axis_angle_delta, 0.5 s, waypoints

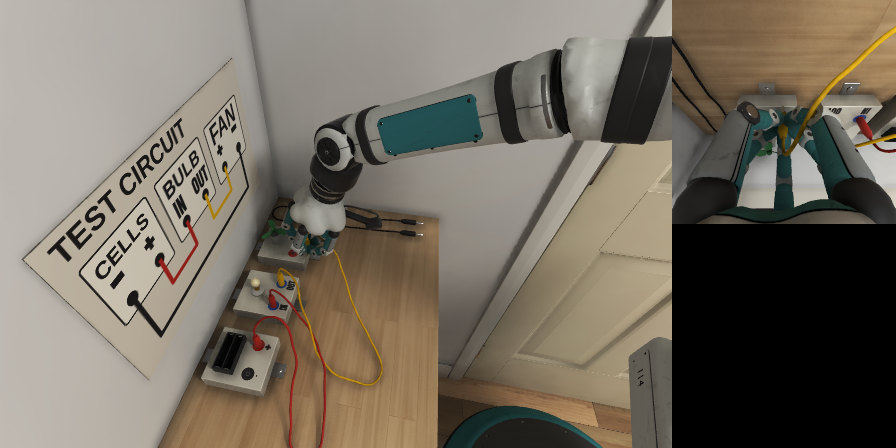R 731 -45 925, 28 8 -96, 58 78 24, 7, tips 0 -13 144, 11 -3 143, 5 9 143, -7 9 142, -12 -4 143. Camera 464 326 1452, 33 -61 -72, -88 -47 -1

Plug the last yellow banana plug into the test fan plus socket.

position: 2.5 0.7 1.9; rotation: -0.16 0.66 -0.73 10.1; gripper: 0.0; thumb: 0.0 0.5 -0.2; index: -0.7 0.2 -0.4; middle: -0.4 -0.6 -0.4; ring: 0.3 -0.4 -0.3; little: 0.7 0.2 -0.4
